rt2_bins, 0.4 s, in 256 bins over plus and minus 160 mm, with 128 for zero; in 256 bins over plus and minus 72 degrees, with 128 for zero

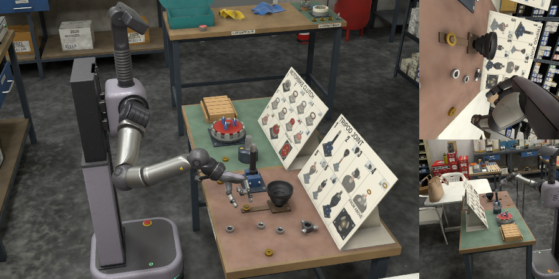R 392 -612 131, 21 -66 -72, 96 28 2, 25, tips 13 13 105, 13 66 106, 5 37 62, -8 33 55. Base. Camera 97 -1825 1123, 13 85 -52, 99 -17 -2

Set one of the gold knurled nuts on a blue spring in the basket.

0 160 78 87 129 130 99 174 128 128 128 128 128 128 128 128 128 128 128 128 128 128 128
